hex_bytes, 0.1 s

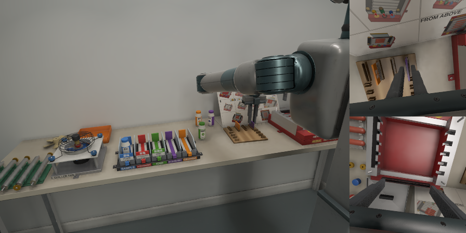R 739 432 1275, 0 100 0, -98 0 -18, 128. L 450 543 1192, 0 100 -1, 99 0 11, 20. Base. Camera 601, -2 38 93, 100 6 0

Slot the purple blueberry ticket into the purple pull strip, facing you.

8008008008008008000007FD80280B800800800D88800800800
